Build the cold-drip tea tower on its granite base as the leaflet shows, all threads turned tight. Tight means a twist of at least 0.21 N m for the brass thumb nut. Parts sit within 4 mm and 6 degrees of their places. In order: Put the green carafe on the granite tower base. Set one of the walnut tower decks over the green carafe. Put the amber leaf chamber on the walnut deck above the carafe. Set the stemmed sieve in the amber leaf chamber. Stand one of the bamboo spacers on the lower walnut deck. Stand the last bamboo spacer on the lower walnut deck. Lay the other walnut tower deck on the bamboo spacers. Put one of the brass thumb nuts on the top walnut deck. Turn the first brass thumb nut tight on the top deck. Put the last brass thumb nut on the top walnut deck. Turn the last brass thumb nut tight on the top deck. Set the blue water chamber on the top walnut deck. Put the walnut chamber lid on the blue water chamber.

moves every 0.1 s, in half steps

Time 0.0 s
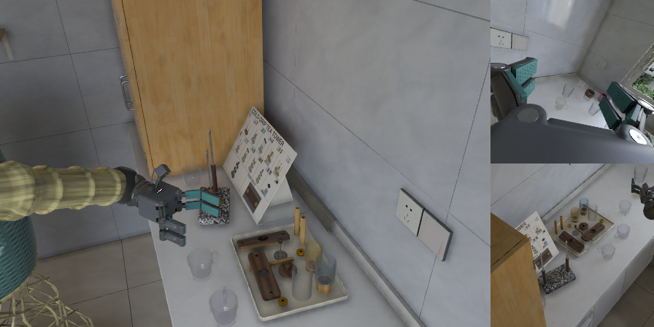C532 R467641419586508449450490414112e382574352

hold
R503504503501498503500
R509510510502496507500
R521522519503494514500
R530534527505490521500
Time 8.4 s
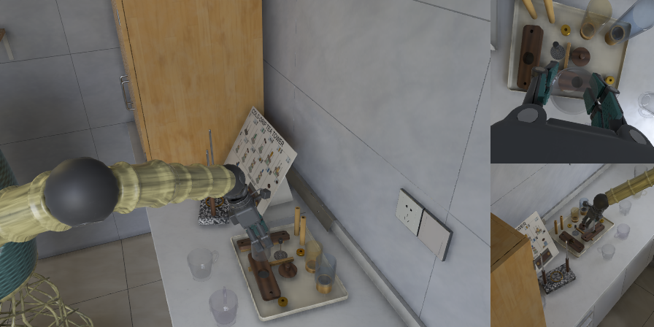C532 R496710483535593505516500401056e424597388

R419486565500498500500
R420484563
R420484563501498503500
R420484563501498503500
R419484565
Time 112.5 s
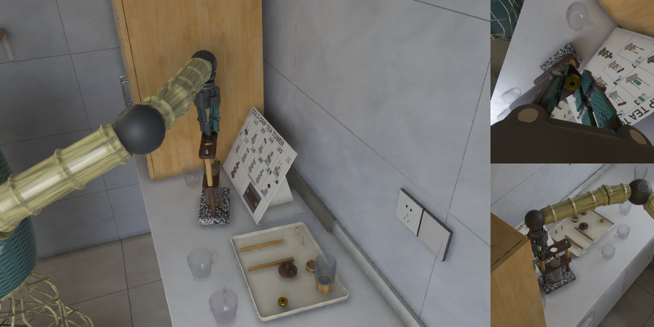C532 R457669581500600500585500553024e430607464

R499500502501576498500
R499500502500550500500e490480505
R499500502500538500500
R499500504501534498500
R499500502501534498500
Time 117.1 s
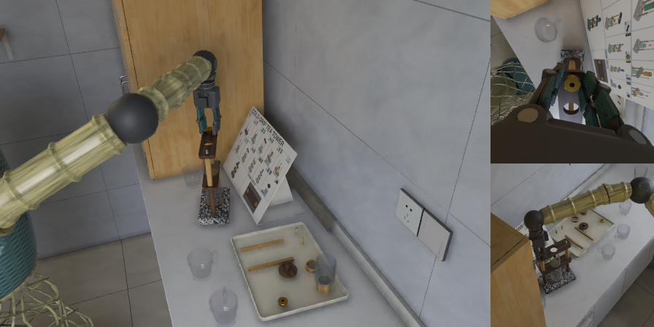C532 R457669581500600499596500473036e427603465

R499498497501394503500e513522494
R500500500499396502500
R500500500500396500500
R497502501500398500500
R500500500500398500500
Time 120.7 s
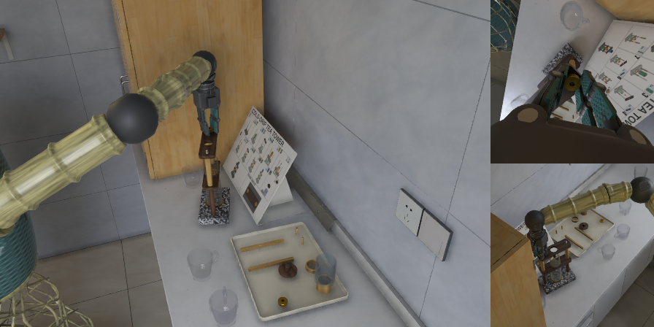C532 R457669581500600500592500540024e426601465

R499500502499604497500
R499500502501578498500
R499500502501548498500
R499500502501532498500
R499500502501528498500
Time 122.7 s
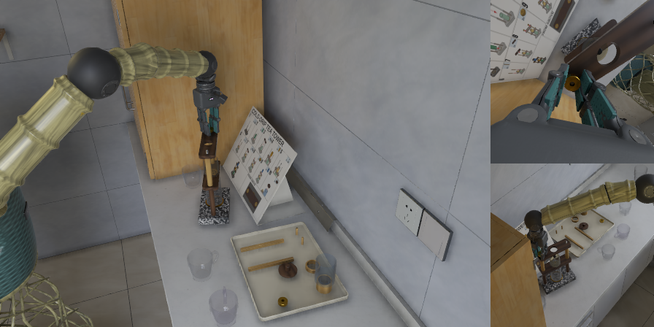C532 R457669581499600499419499441024e405578478

R499500504499608497500
R499500504499606497500e453476538
R499500504501576498500
R499500504501530498512
R499500504500506500500
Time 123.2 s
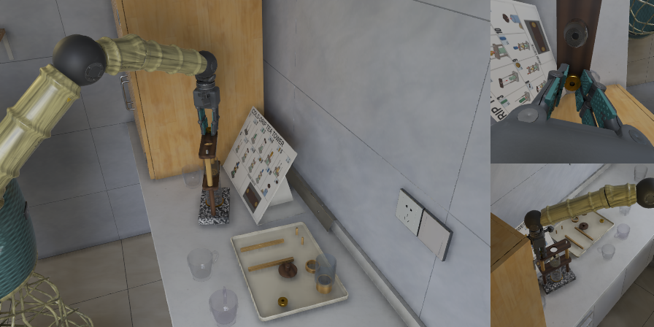C532 R457669581499600499402500522026e397573484

hold
hold
hold
hold
hold
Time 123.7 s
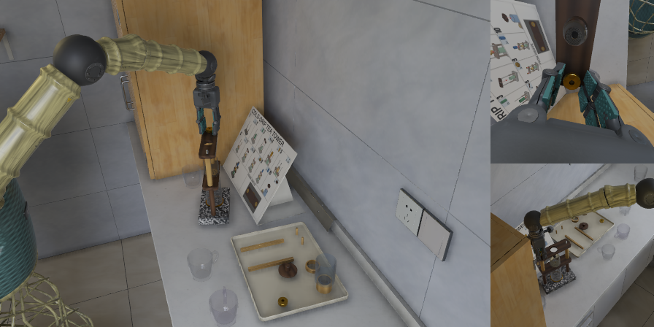C532 R457669581499600499402500522036e397573485

R500500500
hold
hold
R500500500500468500500e536518473
R500500500500424500500e572540446
R503502497502400501500
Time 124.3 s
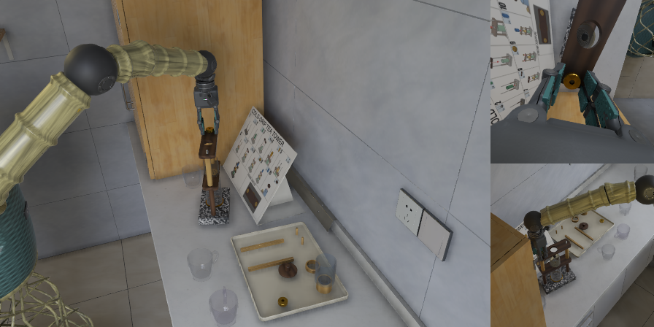C532 R457669581500600499401500485036e404577479

R501500498501394503500
R495498502499394502500
R497500503500394500500
R503502499501394503500
R501500498501396503500
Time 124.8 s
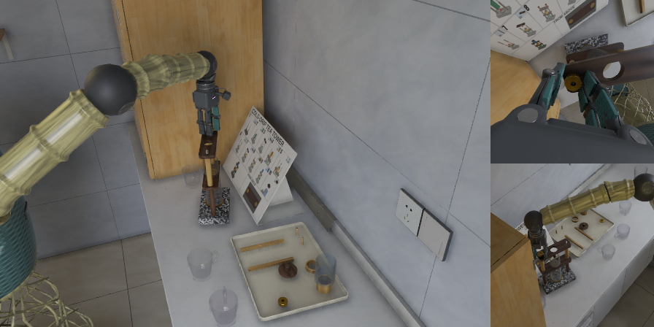C532 R457669581500600499451499413036e415586472

R500498500501394503500
R497500503500394500500
R500502500500394500500
R501500498499394502500
R498500499501400503500e513520494
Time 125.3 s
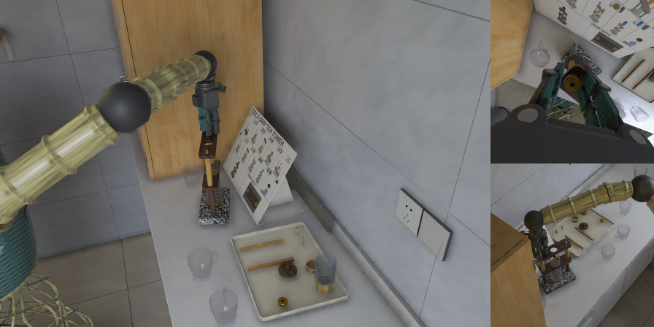C532 R457669581500600499556499417036e423596467

R497500501501408503500
R497498501500408500500
R500500500500402500500e515522495
R501500498499396502500
R500500500499394502500
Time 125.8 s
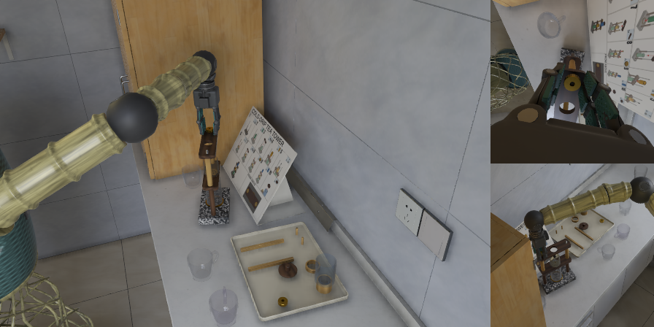C532 R457669581500600499600500496036e426601466

R499500502501396503500
R500502500501394503500
R501500498500394500500
R498500499500394500500
R497500501499396502500
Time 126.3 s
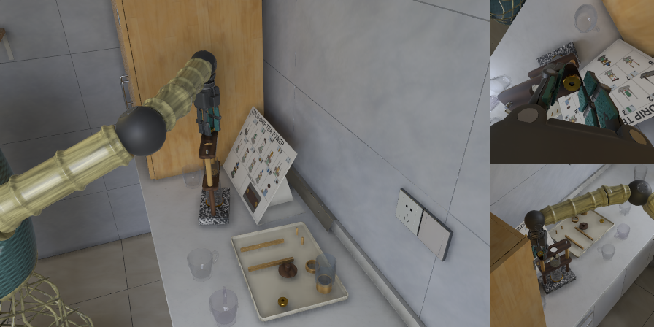C532 R457669581500600499565501576036e430609464

R499500502499396502500
R499500502501398503500
R500500500500400500500
R500500500500400500500
R498498499499400502500
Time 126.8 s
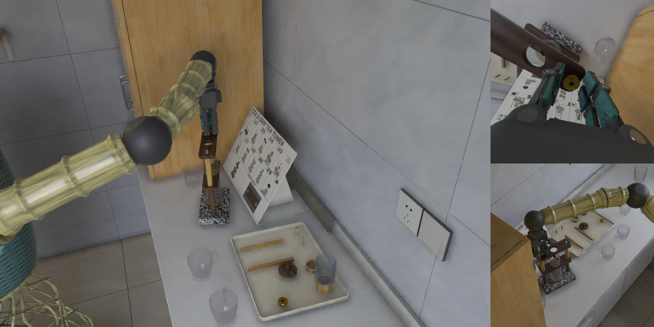C532 R457669581500600499465501594036e433616464

R498500499499398502500
R500502500502398501500
R500500500502404501500
R500498500500438500500
hold
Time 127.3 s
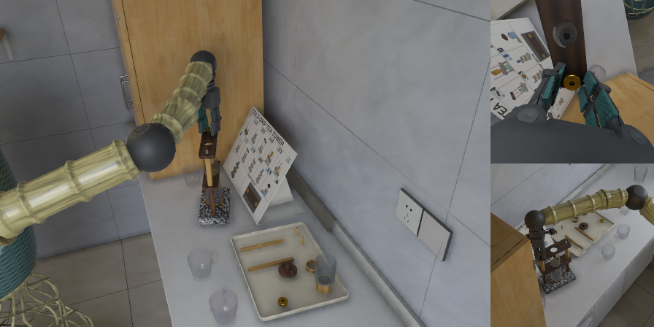C532 R457669581500600500410500544036e434620463

hold
R500500500500500500500
hold
R500500500500500500484
hold
hold
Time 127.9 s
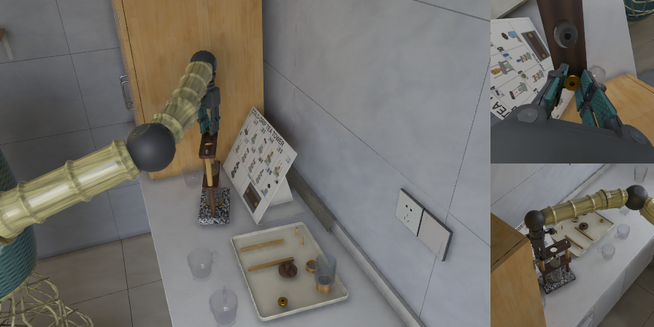C532 R457669581500600499410500543025e434620463

hold
R500500500500506500500
R500500500500538500493
R500500500500578500504
R500500500500598500500
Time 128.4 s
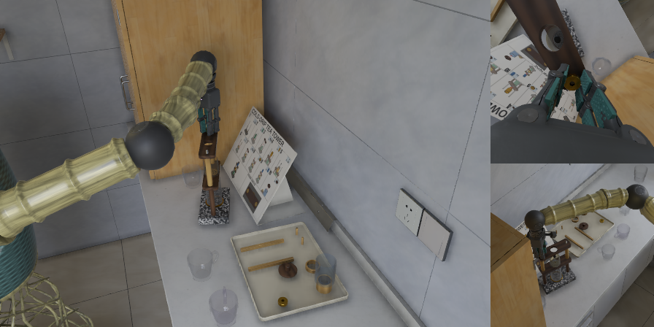C532 R457669581499600500433500574024e434619463

R499500502498600499500
R499500502499600497500
R499500502499600497500
R499500502499602497500
R499500502501602498500
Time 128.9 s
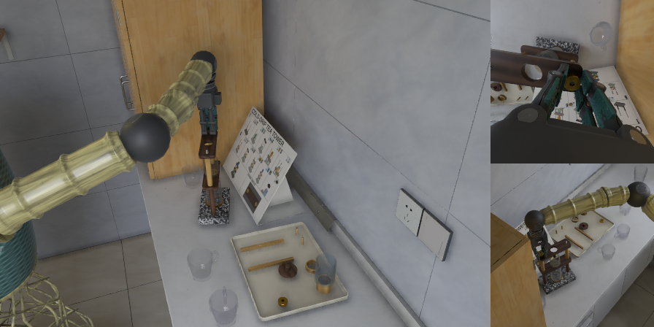C532 R457669581500600500523500597024e432614464

R499500502501602498500
R499500502500604500500e488470504
R499500502498604499500
R499500502499606497500
R499500502499606497500
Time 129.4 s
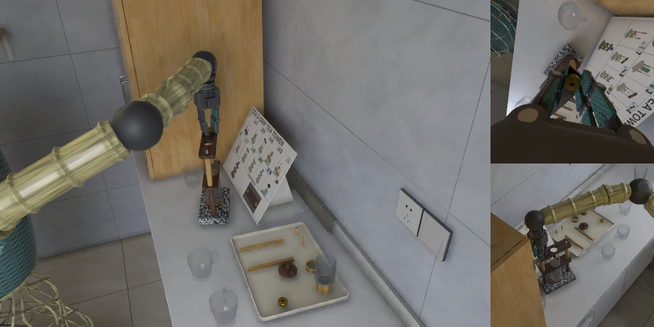C532 R457669581500600499594501534024e429606464

R499500502501606498500
R499500502501606498500
R499500502499606497500
R499500502499606497500
R499500502499606497500
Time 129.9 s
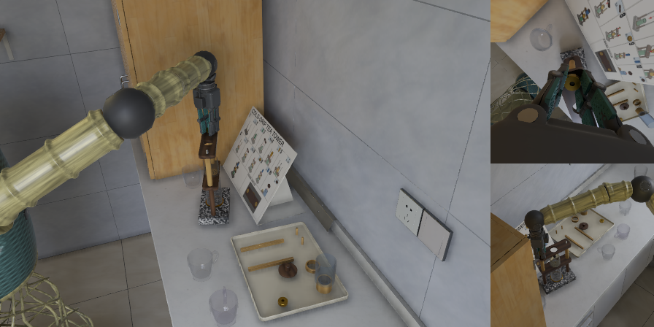C532 R457669581499600500579500438024e425599466

R499500502499590497500
R499500502499560497500
R499500502499542497500
R501500503499536497500
R501500503501534498500e486482508
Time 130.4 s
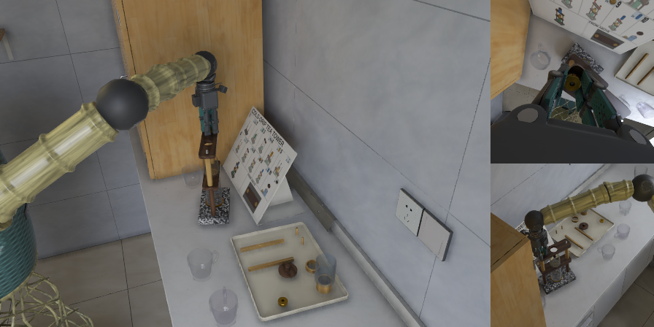C532 R457669581500600499538500407024e422594468

R501500503501534498500
R499500502499550497500
R501500503498580499500
R501500503499584497500
R501500503499560497500
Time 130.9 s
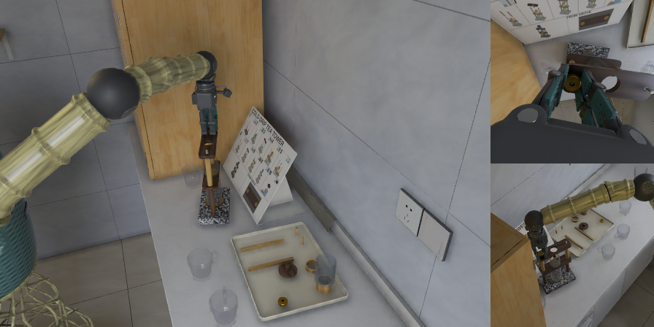C532 R457669581500600499479499402024e417588470

R501500503498540499500
R501500503500536500500
R499500502500536500500
R499500502499534497500
R499500502499550497500
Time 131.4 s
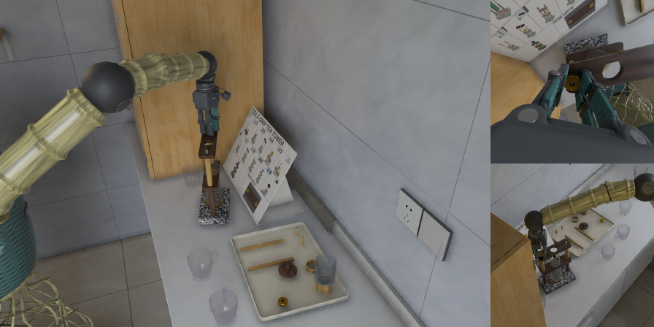C532 R457669581500600499446499416024e414585472

R501500503500578500500
R501500503500598500500
R501500503499604497500
R501502503499606497500e456468530
R499502502499606497500
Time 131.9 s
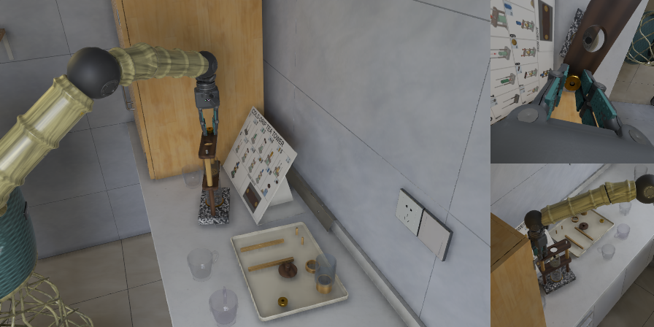C532 R457669581499600500400499494024e406578478

R501500503499582497500
R501500503499540497500
R501500503501510498512
R501500503500500500500
hold
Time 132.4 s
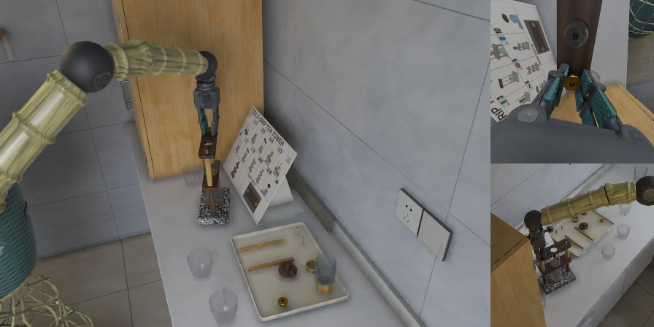C532 R457669581499600499402499522024e402576481

hold
hold
hold
hold
R498500499
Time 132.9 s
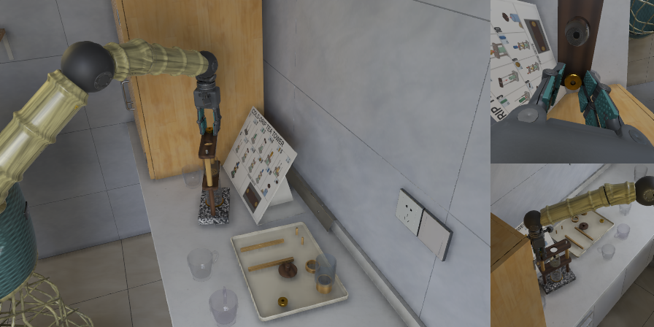C532 R457669581499600499402499521036e402576481

hold
hold
hold
R500500500500456500500
R498500499500410500500
R501500498500394500500
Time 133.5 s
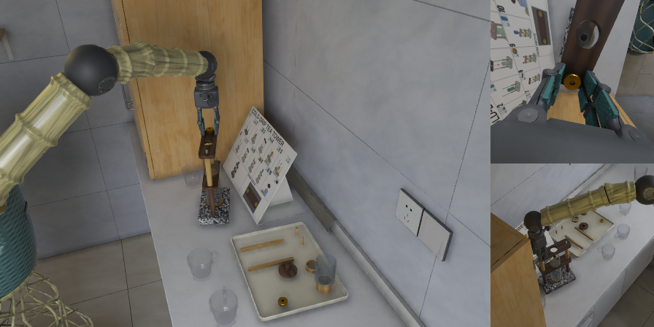C532 R457669581500600499401500488036e405578478

R501500498502396501500
R500500500501396503500
R500500500499394502500e531528480
R500500500500396500500
R497500501502394501500
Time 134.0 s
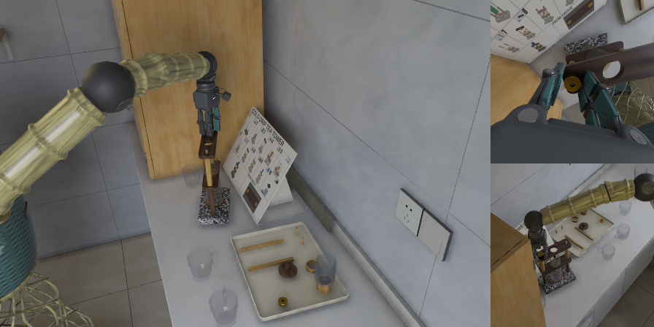C532 R457669581500600499448499415036e415586472

R500498500501394503500
R500500500499394502500
R500500500500396500500
R497500501500396500500
R498500499499394502500
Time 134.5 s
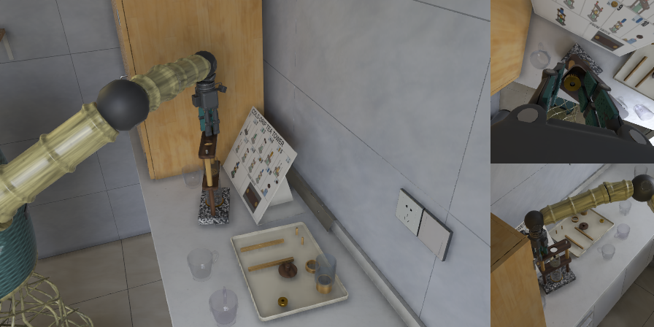C532 R457669581500600499553499415036e423595467

R500500500501394503500
R500502500501396503500e516526491
R500500500500396500500
R497498501500396500500
R499500502499394502500
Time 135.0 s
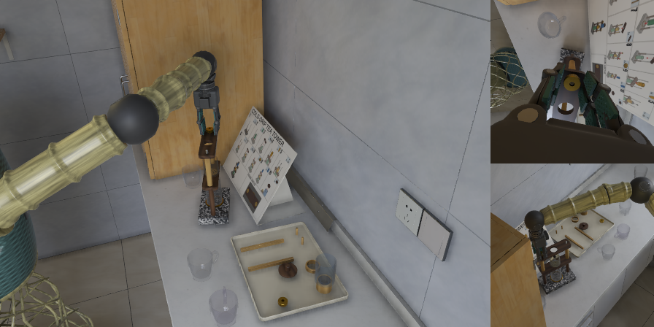C532 R457669581500600500600500499036e427603465

R501502498499394502500
R500500500501394503500
R498500499501394503500
R500500500500402500500
R499500502500440500500
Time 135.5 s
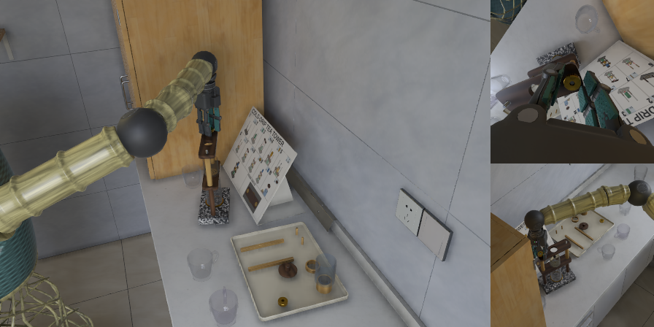C532 R457669581499600499556501583036e431611464

R497500501500480500500
hold
R500498500500500500500
hold
hold
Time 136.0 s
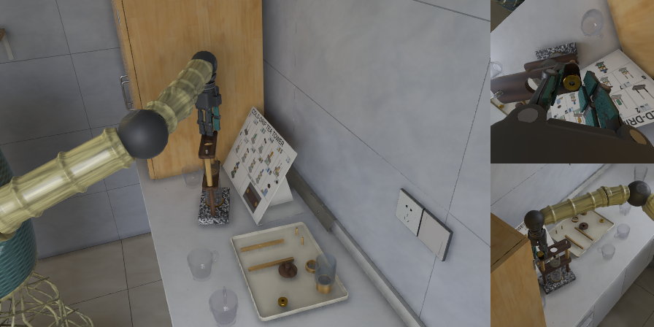C532 R457669581499600499549501587036e431611464

R498500499500500500477
hold
R500500500
hold
R500500500500508500500
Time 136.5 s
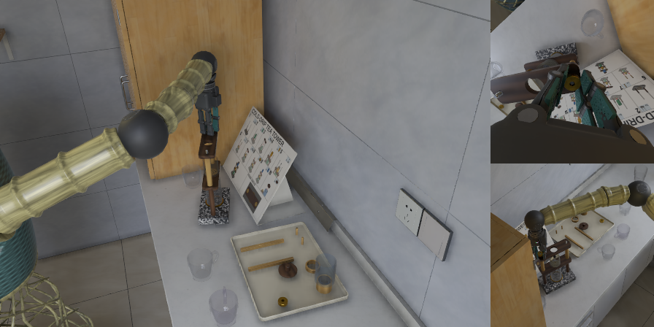C532 R457669581499600499548501587024e431611464

R500500500498546499500
R500500500498584499500
R499500502499602497500
R499500502499606497500
R500500500499608497500
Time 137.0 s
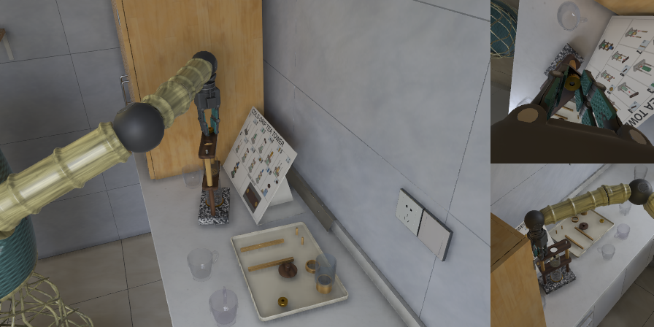C532 R457669581499600499591501542024e429607464

R500500500499606497500
R500500500499606497500
R500500500499606497500e479464511
R499500502499606497500
R499500502496606499500
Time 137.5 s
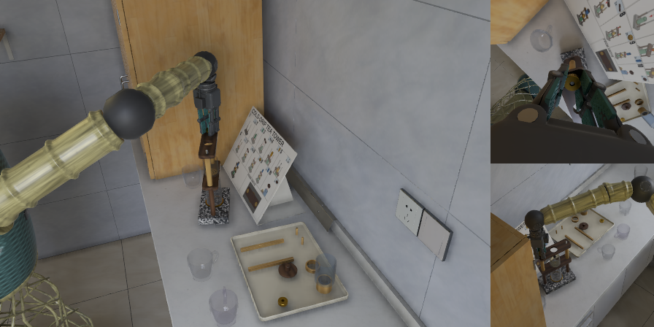C532 R457669581499600500578501437024e425598466

R499500502496606499500
R499500502497606497500
R499500502497606497500
R499500502499602497500
R499500502498584499500
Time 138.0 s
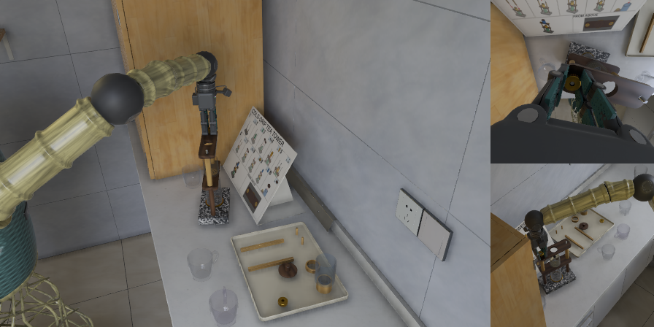C532 R457669581499600500489500401024e419590469

R499500502498564499500
R499500502498548499500e482480514
R499500502498538499500
R499500502498532499500
R499500502498528499500
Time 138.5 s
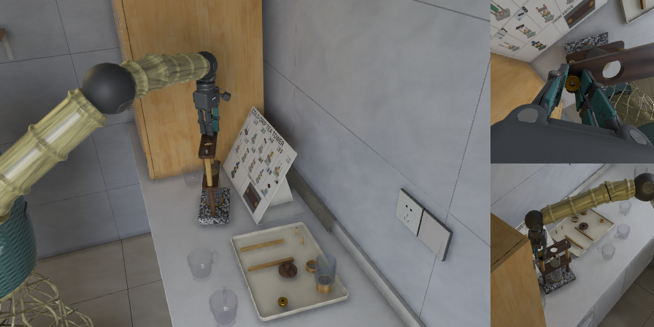C532 R457669581499600500446500416024e415585471

R499500502498524499500
R499500502498522499500
R499500502498520499500
R499500502500520500500
R499500502500522500500
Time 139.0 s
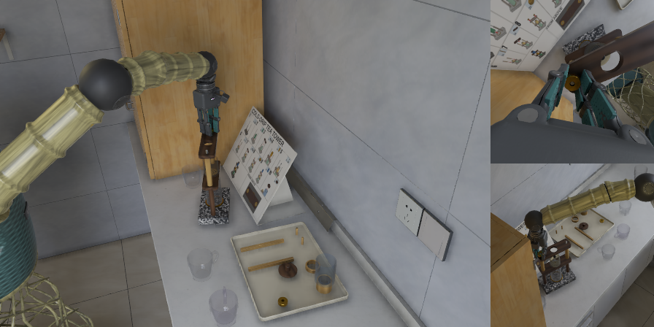C532 R457669581499600500431499427024e413584473

R499500502500520500500
R499500502500516500500
R499500502500512500500
R499500502500510500500
R499500502500508500500
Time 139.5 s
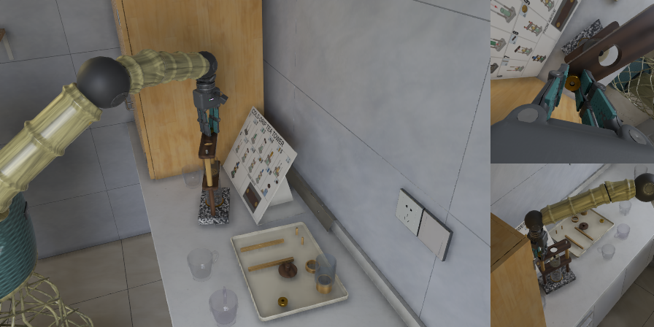C532 R457669581499600500421499438024e412583474

R499500502500508500500
R500500500500500500500
hold
hold
hold
hold
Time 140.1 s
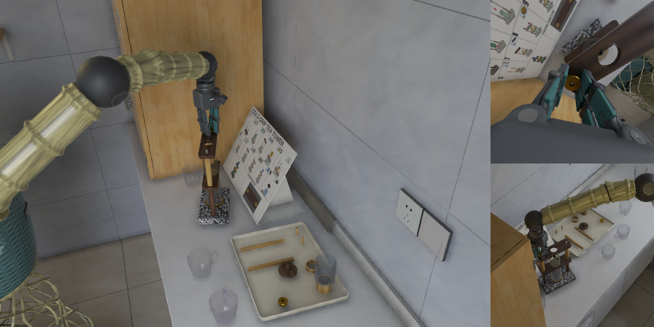C532 R457669581499600500420499440024e411582474

R499500502500498500514
hold
R500500500
hold
hold
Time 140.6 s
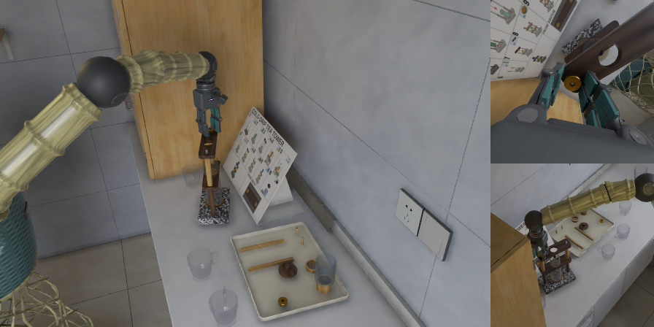C532 R457669581499600500421499439038e411583474

hold
hold
R500484500
R501464498
R504440491
R509430478500502500500
